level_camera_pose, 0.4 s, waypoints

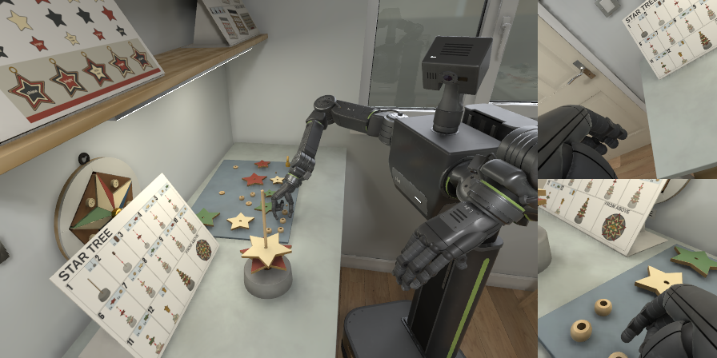R 19 668 911, 8 87 -49, -99 0 -16, 20, tips 13 16 105, 13 62 106, 5 36 62, -9 34 56, -18 32 50. L 223 359 345, 0 100 0, 99 0 15, 81, tips 13 10 103, 18 -89 104, 3 -90 105, -11 -90 102, -24 -88 86. Base. Camera 704, -2 49 87, 100 5 0
R505667478508587451401500484020t500500500i500500500m500500500r500500500l500500500 L556590336500600500599500515081t500500500i500500500m500500500r500500500l500500500 B500500500

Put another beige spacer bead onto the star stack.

R504671478508587451401500484020i500499500m499500500r500499499
